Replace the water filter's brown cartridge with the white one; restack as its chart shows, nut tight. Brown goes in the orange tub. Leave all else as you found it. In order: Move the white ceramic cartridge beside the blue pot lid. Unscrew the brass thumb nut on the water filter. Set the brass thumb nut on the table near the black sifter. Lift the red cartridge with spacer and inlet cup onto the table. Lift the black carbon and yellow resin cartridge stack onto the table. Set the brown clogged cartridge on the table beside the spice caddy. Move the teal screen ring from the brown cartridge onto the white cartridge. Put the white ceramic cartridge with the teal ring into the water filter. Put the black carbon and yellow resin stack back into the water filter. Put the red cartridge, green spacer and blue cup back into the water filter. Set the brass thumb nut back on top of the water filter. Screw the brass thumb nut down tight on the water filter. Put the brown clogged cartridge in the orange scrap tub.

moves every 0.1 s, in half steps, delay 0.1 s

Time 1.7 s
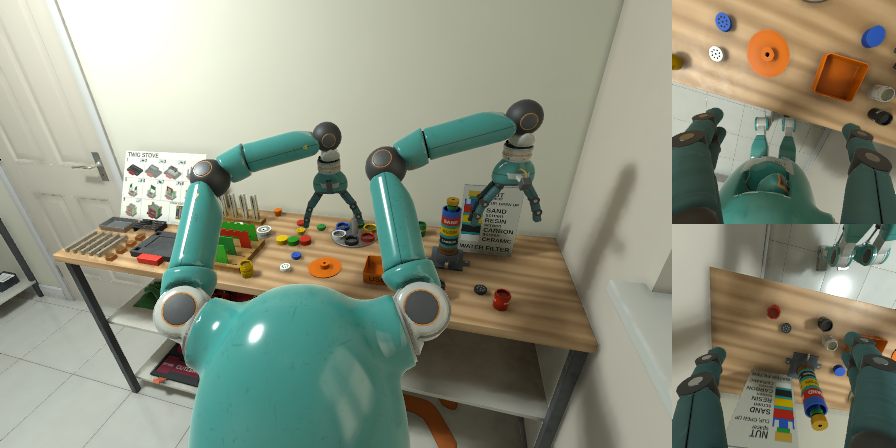C529 R593604439499600500400499505126t500425646i512574647m488574647e524570443 L489616469500600500600500497126t500575645i512426647m488426647e420574452

hold
E508500
E528500
E558500
E591500
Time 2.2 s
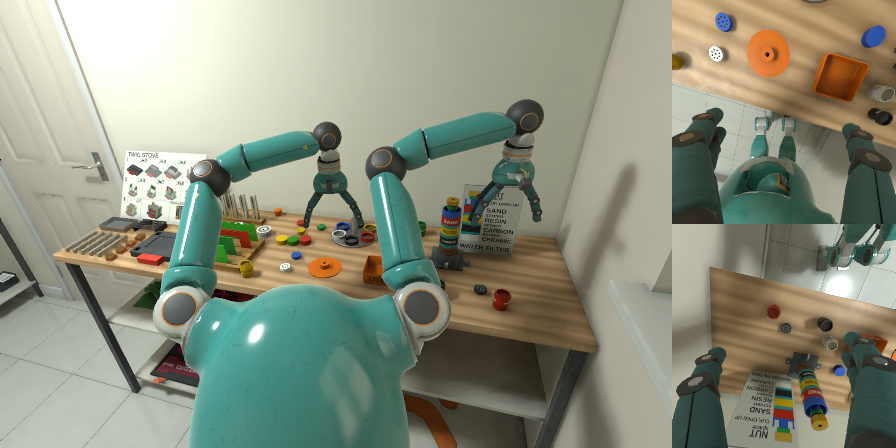C529 R593604439499600500400499505126t500425646i512574647m488574647e524570443 L489616469500600500600500497126t500575645i512426647m488426647e420574452

E620500
E641500
E653500
E654500
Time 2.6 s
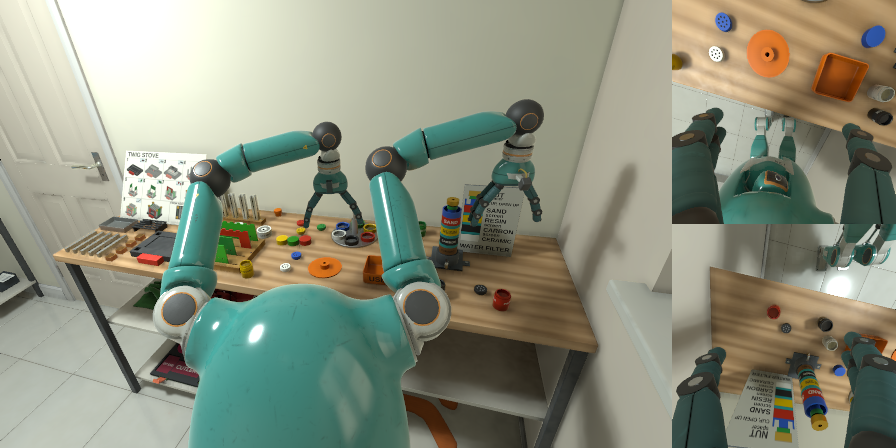C529 R593604439499600500400499505126t500425646i512574647m488574647e524570443 L489616469500600500600500497126t500575645i512426647m488426647e420574452

E645500
E626500
E599500
E565500
